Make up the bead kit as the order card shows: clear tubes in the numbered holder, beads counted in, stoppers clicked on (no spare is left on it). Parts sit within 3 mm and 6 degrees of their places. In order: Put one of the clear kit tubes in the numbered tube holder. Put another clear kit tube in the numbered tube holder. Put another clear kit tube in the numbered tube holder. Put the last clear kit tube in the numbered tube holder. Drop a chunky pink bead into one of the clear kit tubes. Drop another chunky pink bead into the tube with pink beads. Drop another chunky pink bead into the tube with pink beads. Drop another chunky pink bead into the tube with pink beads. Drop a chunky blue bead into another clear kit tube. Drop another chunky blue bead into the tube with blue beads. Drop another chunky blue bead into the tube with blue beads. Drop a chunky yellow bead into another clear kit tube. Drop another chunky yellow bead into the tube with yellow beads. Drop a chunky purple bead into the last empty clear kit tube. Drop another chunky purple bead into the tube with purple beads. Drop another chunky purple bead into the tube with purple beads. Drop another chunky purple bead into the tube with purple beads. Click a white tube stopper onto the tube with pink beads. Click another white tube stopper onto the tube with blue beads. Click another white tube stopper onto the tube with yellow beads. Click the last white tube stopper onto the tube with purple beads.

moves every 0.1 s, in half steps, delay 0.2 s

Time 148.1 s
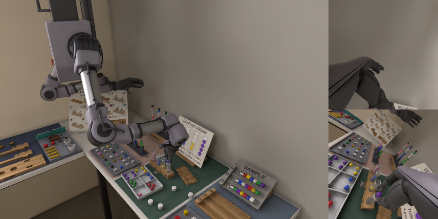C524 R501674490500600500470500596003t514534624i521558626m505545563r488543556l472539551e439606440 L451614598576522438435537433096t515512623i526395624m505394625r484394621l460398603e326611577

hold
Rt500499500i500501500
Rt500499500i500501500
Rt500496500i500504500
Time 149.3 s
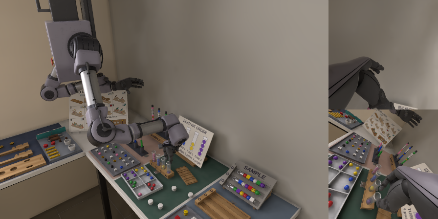C524 R501674490500600500470500596010t514529625i522564626m505544570r489541562l473538557e439606440 L451614598576522438435537433096t515512623i526395624m505394625r484394621l460398603e326611577

R416498520507512503500r500500501
R401512526509516502500
R399524526511520504500
R401532526513522505500
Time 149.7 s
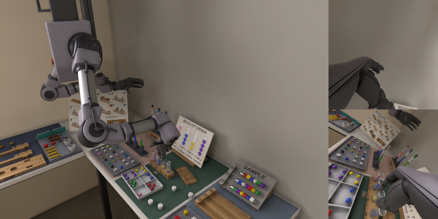C524 R490672493499600503475497597009t514529625i522564626m505543574r489540566l473538559e431602433 L452614598576522438435537434096t515512623i526395624m505394625r484394621l460398603e326611577

R403536525513524505500
R409538524513524503500
R413540521513522503500
R432538515511516504500
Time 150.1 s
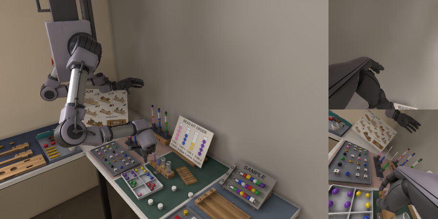C524 R468679499497599512491488599009t514529625i522564626m505543574r489540566l473538559e411601431 L451614598575522438435537434096t515512623i526395624m505394625r484394621l460398603e326611577

R463536508507510503500
R488532503
R497528497
R500520492
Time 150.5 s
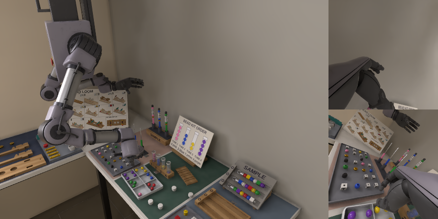C524 R454687502497598520505481598009t514529625i522564626m505543574r489540566l473538559e397602437 L451614598576522438435537433096t515512623i526395624m505394625r484394621l460398603e326611577

R500510490
R500502490
R500500492
R500500492
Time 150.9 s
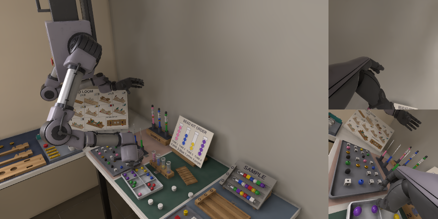C524 R453691501497598520505480598009t514529625i522564626m505543574r489540566l473538559e397603438 L451614598576522438435537433096t515512623i526395624m505394625r484394621l460398603e326611577

R500500492
R500500492
R500500492
R500500492
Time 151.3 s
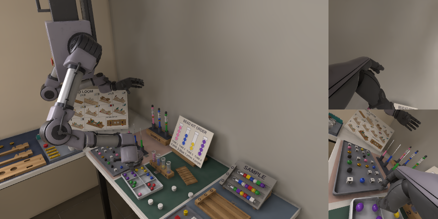C524 R453691499497598520505480598009t514529625i522564626m505543574r489540566l473538559e398602436 L451614598576522438435537433096t515512623i526395624m505394625r484394621l460398603e326611577

R498500492
R499492494
R499480496
R500478498498498500500
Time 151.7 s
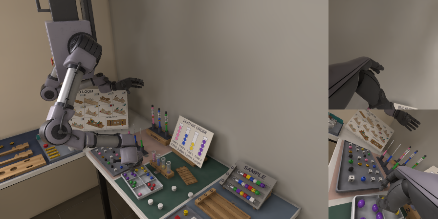C524 R453691498497598520505480598009t514529625i522564626m505543574r489540566l473538559e399601435 L451614598576522438435537433096t515512623i526395624m505394625r484394621l460398603e326611577

R501490496496496499500
R500500492491494498500
R501504485487490497500
R500506484483486496500
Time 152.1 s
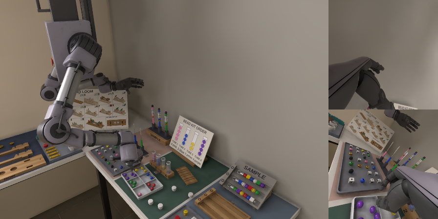C524 R453688497497598518503482598009t514529625i522564626m505543574r489540566l473538559e399598432 L451614598576522438435537433096t515512623i526395624m505394625r484394621l460398603e326611577

R502506481481482496500
R501506485483484498500
R501504487487488497500
R500502492491494498500
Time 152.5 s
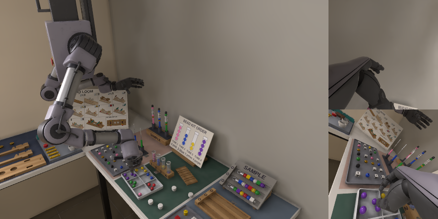C524 R453689493498600506493494600009t514529625i522564626m505543574r489540566l473538559e398600434 L451614598576522438435537433096t515512623i526395624m505394625r484394621l460398603e326611577

R499502496
hold
hold
hold
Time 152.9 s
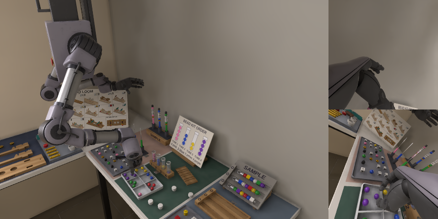C524 R454690491500600500487500599009t514529625i522564626m505543574r489540566l473538559e398601435 L451614598576522438435537433096t515512623i526395624m505394625r484394621l460398603e326611577

R500502500500506500500
R500504500500512500500
R500514500500512500500
R500522502500508500500
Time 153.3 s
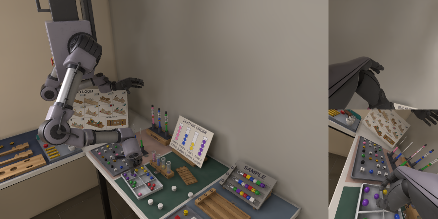C524 R454690491500600500491500600009t514529625i522564626m505543574r489540566l473538559e397601436 L451614598576522438435537433096t515512623i526395624m505394625r484394621l460398603e326611577

R500520502
R500514502
R500508500
hold
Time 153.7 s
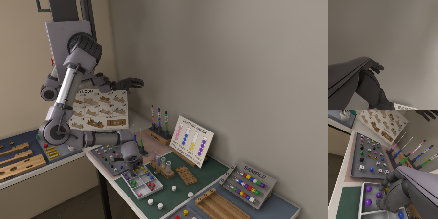C524 R454694491499600500495500600009t514529625i522564626m505543574r489540566l473538559e396603438 L451614598576522438435537433096t515512623i526395624m505394625r484394621l460398603e326611577

hold
hold
Rt501500500
hold
